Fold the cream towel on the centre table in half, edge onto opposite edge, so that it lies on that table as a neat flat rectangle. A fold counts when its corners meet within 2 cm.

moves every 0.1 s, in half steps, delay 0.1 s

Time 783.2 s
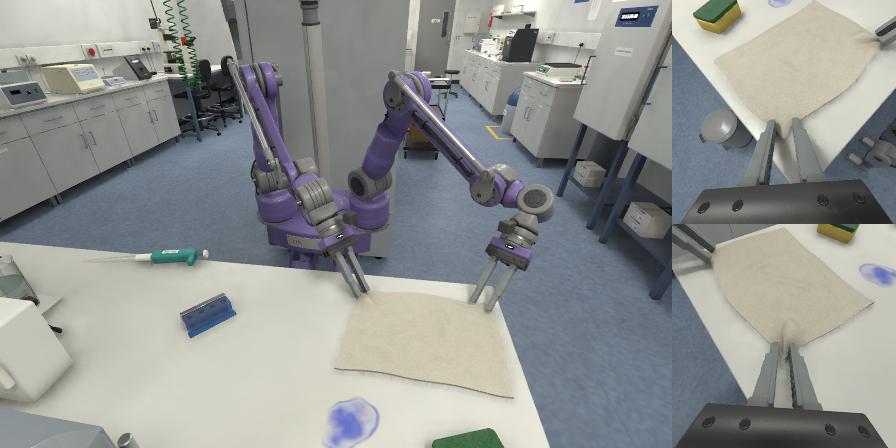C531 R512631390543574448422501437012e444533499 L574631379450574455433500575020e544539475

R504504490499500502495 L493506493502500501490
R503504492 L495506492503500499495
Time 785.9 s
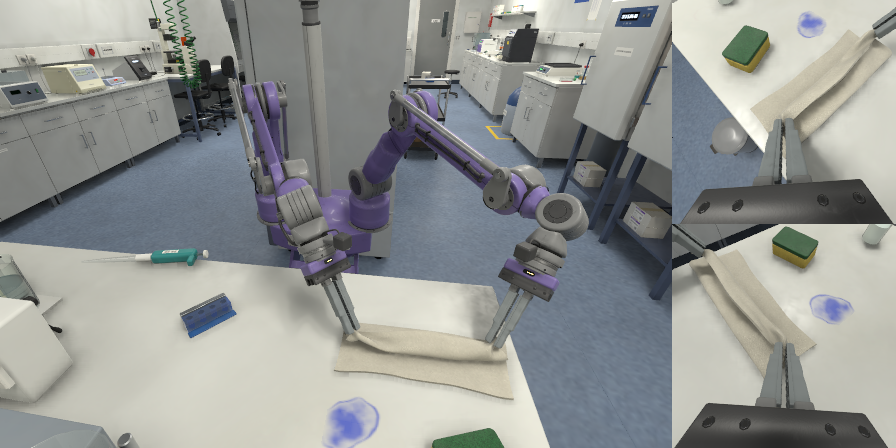C531 R505622356538579452421500438004e449543480 L566622348453579459434500575004e546548461

R493500477
R494500475
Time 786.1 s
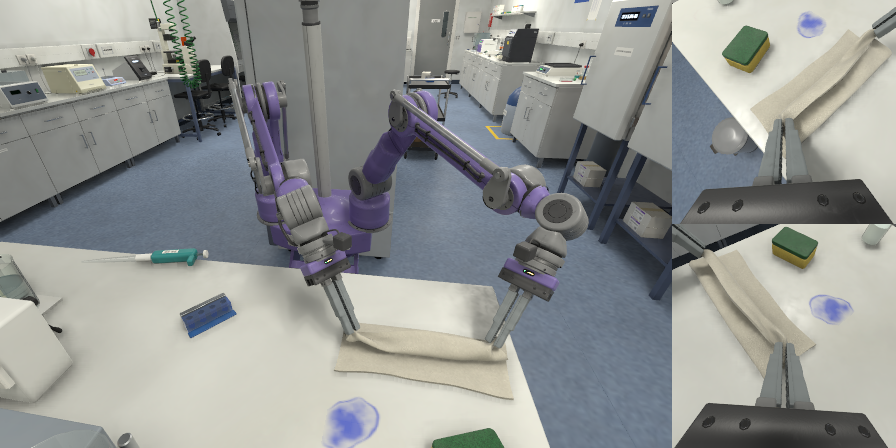C531 R504622355538579452421500438004e449543480 L566622348453579459434500575004e546548461

R496502481
R496510491499500502500 L502510501
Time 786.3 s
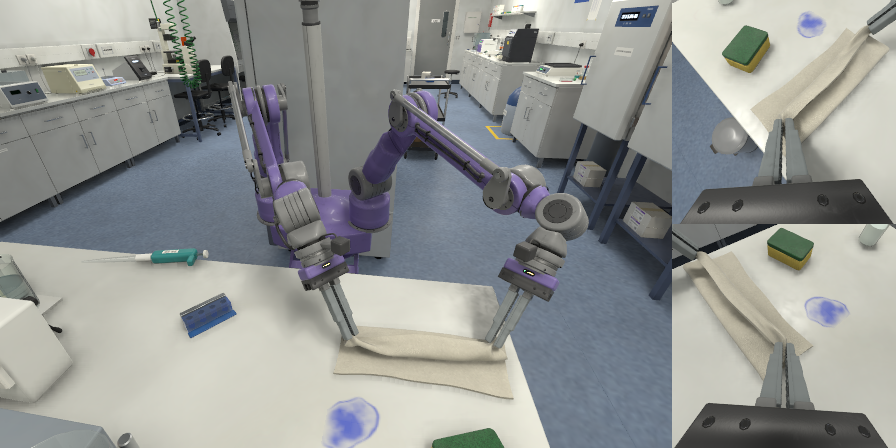C531 R504622352538579452421500438004e449544478 L566622348453579459434500575004e546548461

R498520499499500502540 L502520501501500498540
R500516500500500500540 L500516500501500498540
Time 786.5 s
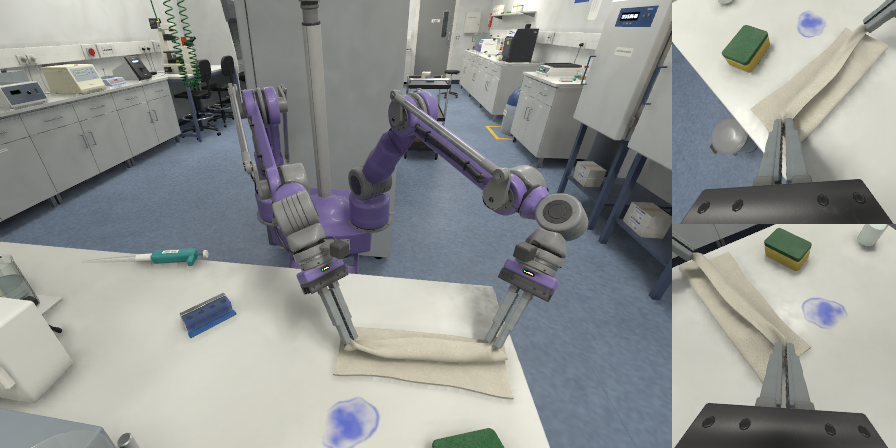C531 R503622351538579452421500438004e449545476 L566622348453579459434500575004e546548461

R500506500500500500540 L500506500500500500540
R500500500500500500540 L500500500500500500537
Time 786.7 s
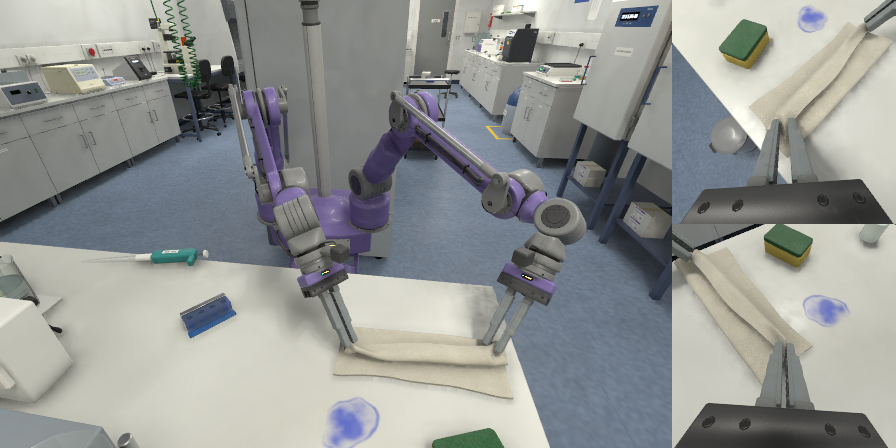C531 R503625351538579452421500438004e449546476 L566625348454579460434500575018e546548461

R500498500500500500537
hold
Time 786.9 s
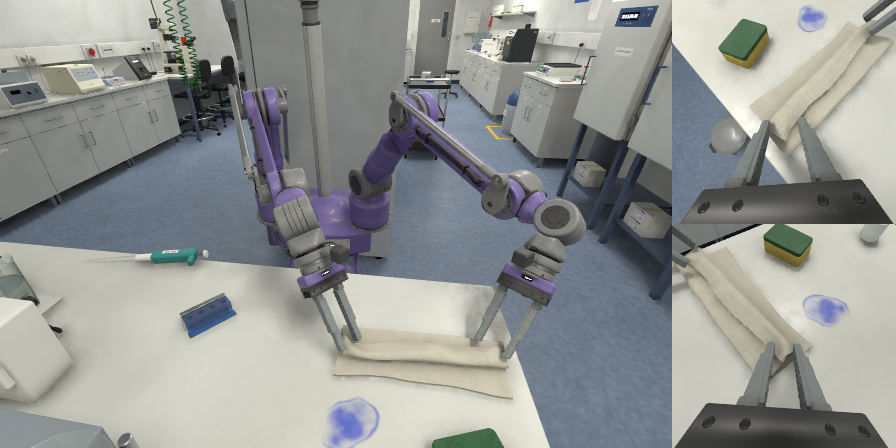C531 R503625351538579452421500438033e449546476 L566625348454579460434500575044e546548461

hold
hold
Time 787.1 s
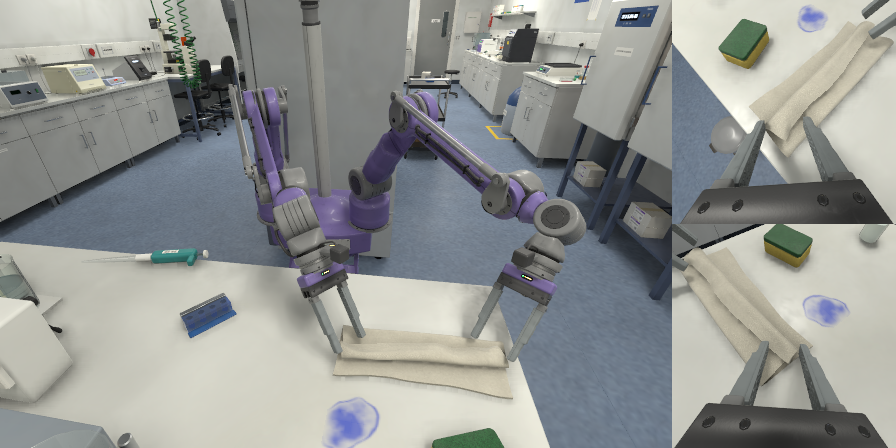C531 R503625351538579452421500438046e449546476 L566625348454579460434500575055e546548461

R500502500 L502502501
R501508503 L502508508
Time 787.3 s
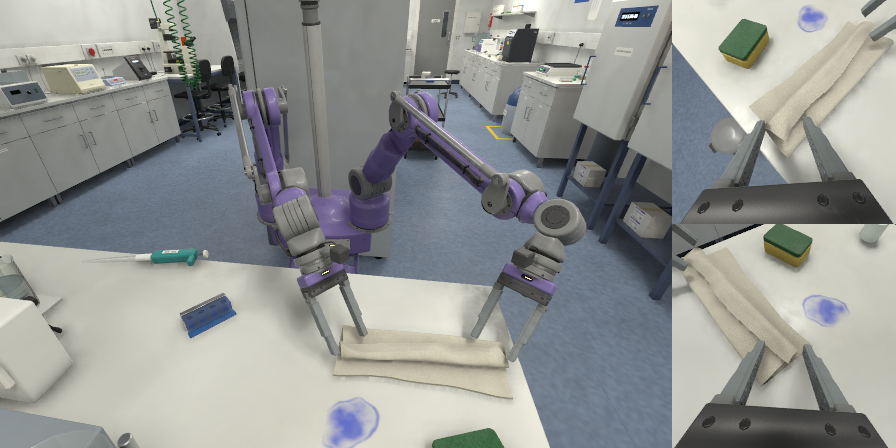C531 R503625351538579452421500438055e449546476 L566625348454579460434500575055e546548461

R501514503 L502514513499500502500
R502512497497500498500 L498512503497500505500
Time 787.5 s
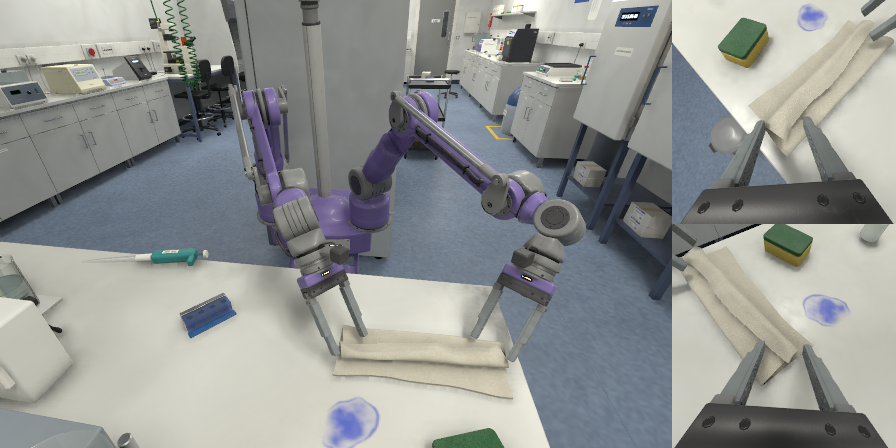C531 R503625351538579452421500438055e449546476 L566626348454579460434500575055e546548461

R502508485493500496500 L493508489497500505500
R498506473494500494500 L491504476497500505500
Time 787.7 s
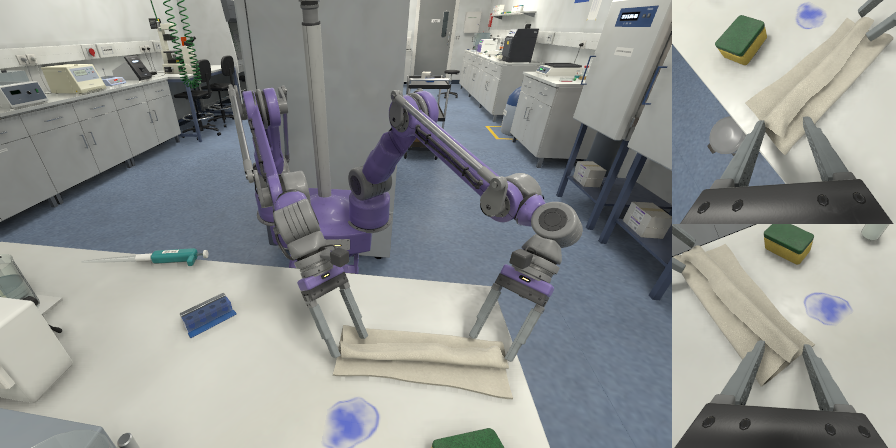C531 R503627351538578451421500438055e449546476 L566627349453578459434500575055e546548461

R492502467494500494500 L491502469494500506500
R492496467493500493500 L492498467493500507500
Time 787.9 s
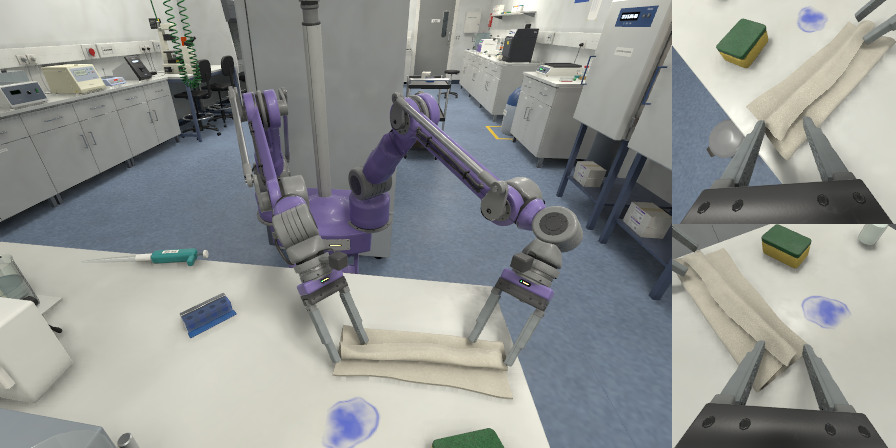C531 R503627348540576449421500438055e449547474 L565627347451576458434499575055e547549460

R495492471493500493500 L493492470493500507500
R493484477493500496500 L496484476493500507500
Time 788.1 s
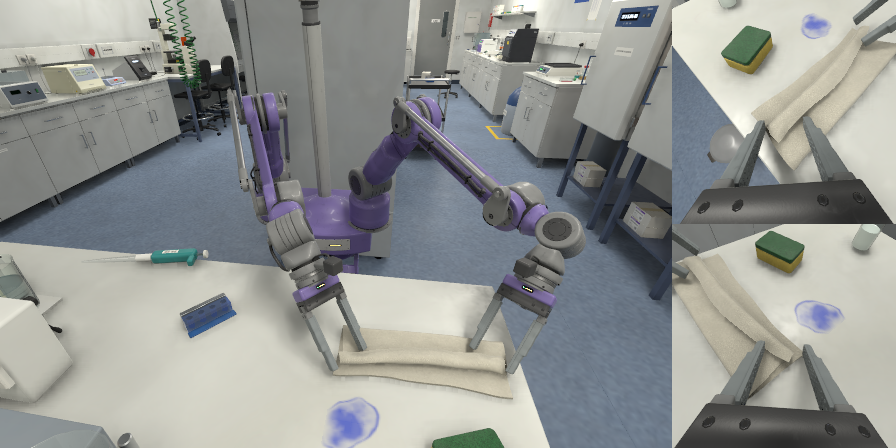C531 R502627344542574447421500438055e449548472 L564627343449574456434500575055e548551458

R494474487493500496500 L500474486494500506500
R496456502 L504456500
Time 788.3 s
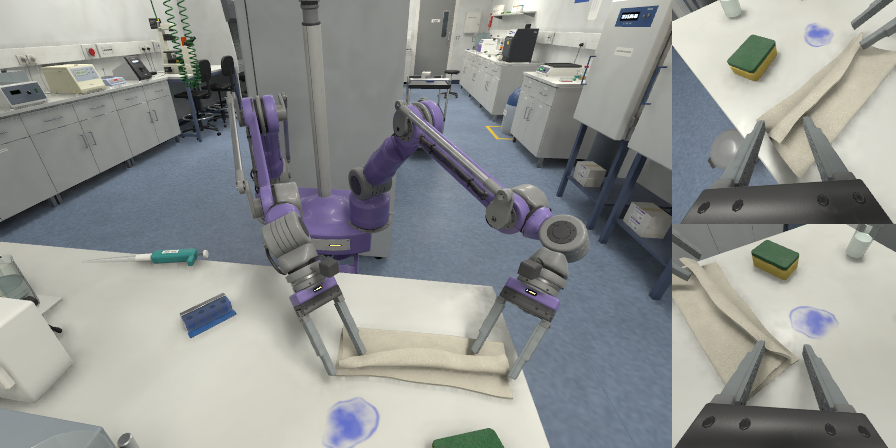C531 R502626341543571445421500438055e449549471 L563626340447571454434500575055e548553456

R498440518 L508440517499500502500
R498436541 L516436538
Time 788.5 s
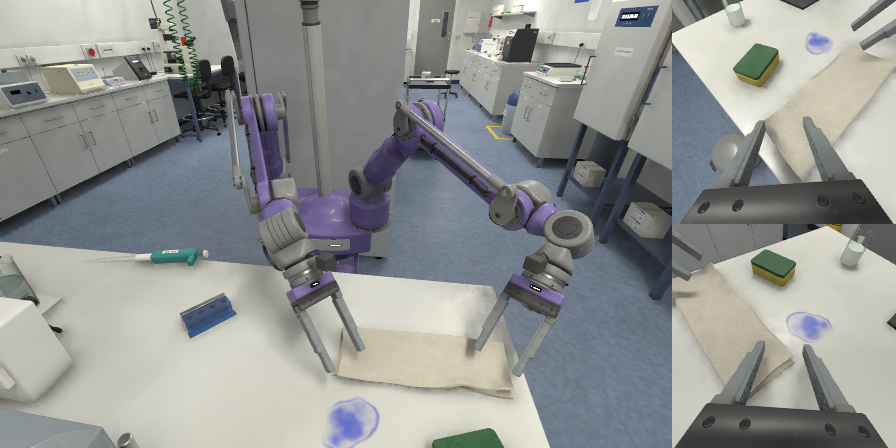C531 R501621341544570444421500438055e448548473 L564621340446570453434500575055e548552457

R496438563 L526438556
R494444581 L533444572
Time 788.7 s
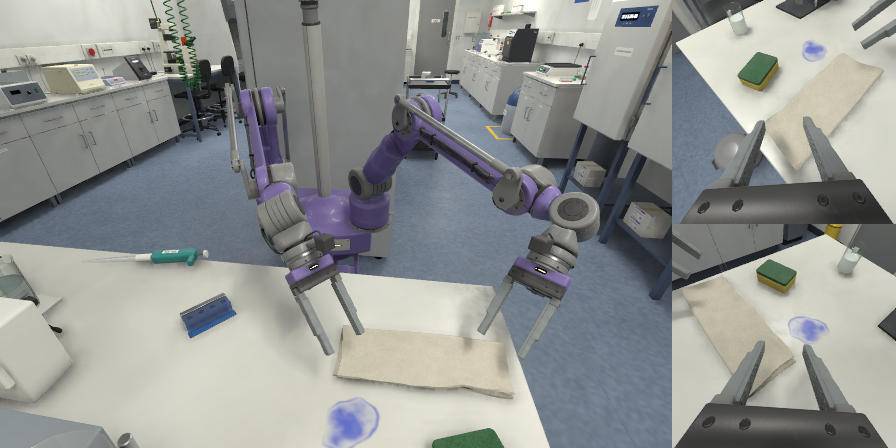C531 R501614345544570444421500438055e447544478 L566614344446570453434500575055e548549461

R494454588 L535454581
R495466580 L532466574
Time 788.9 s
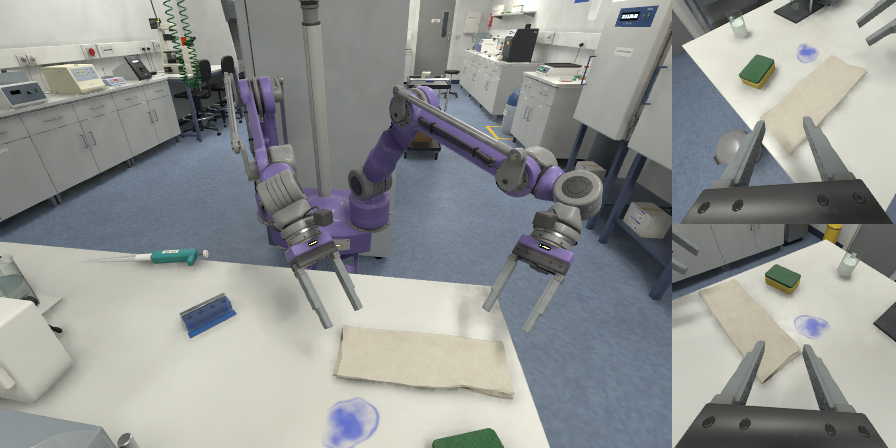C531 R500607354544570444421500438055e445538487 L569608351446570453434500575055e547544466

R496478563 L525478558
R498490534 L514490530
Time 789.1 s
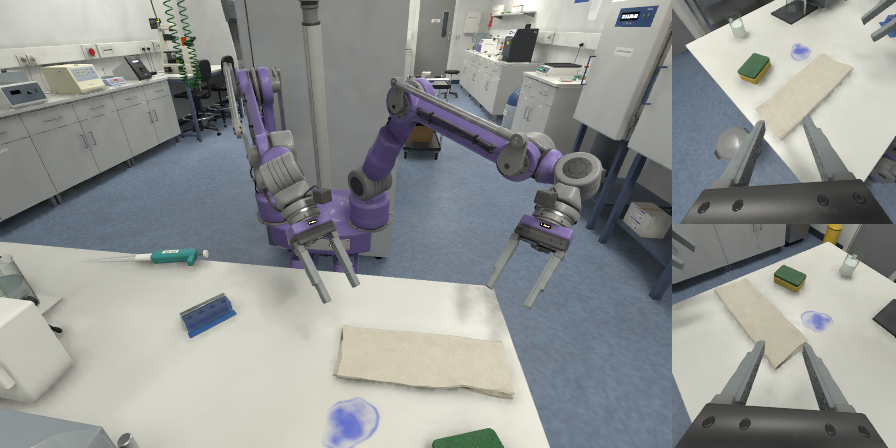C531 R500603364544570443421500438055e443534495 L573603360446570453434500575055e546541471

R499498509
hold
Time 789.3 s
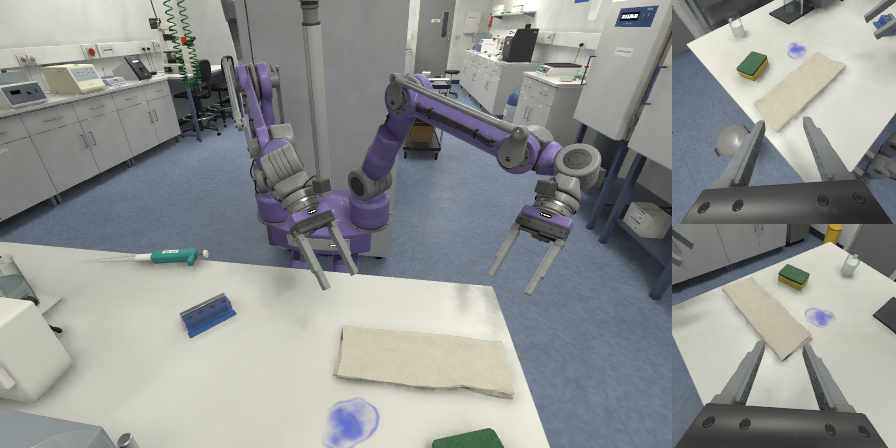C531 R499602368544570443421500438055e441533499 L575602364446570453434500575055e545540473

hold
hold
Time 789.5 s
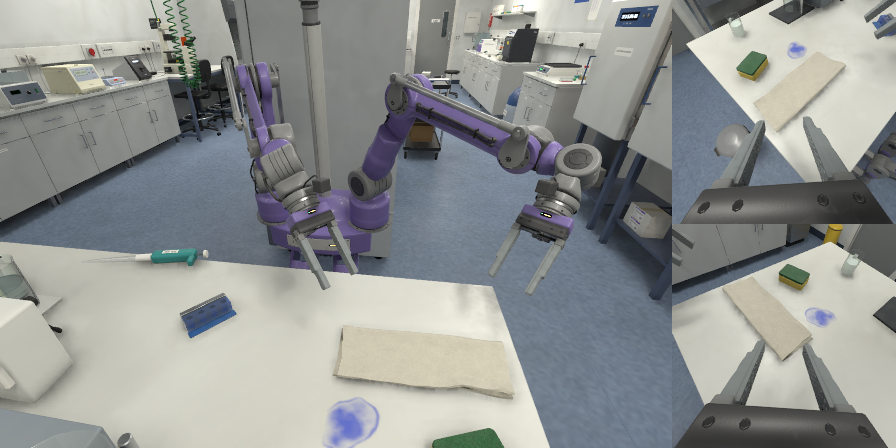C531 R500602368544570444421500438055e441533499 L575602364446570453434500575055e545540473

L499498502
L500500500
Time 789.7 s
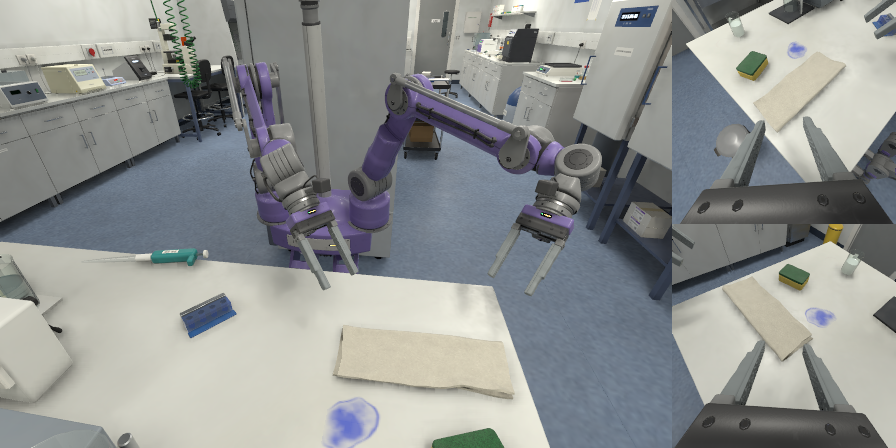C531 R500602368544570444421500438055e441533499 L575602364446570453434500575055e545540473

hold
hold
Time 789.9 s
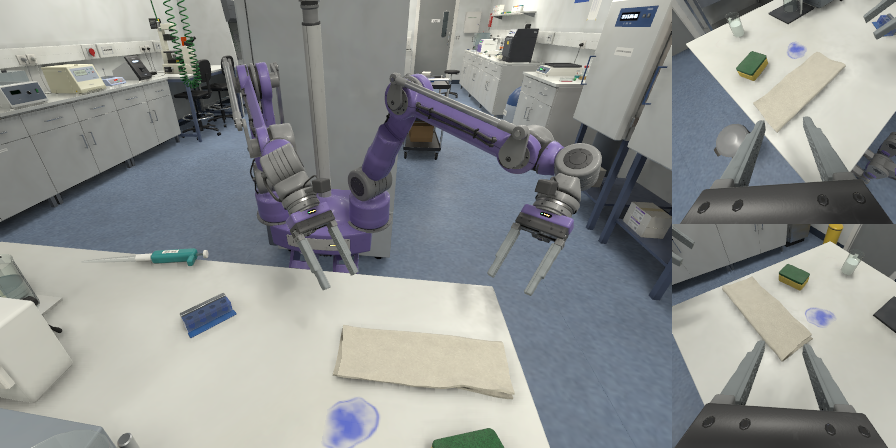C531 R499602368544570444421500438055e441533499 L575602364446570453434500575055e545540473

hold
hold
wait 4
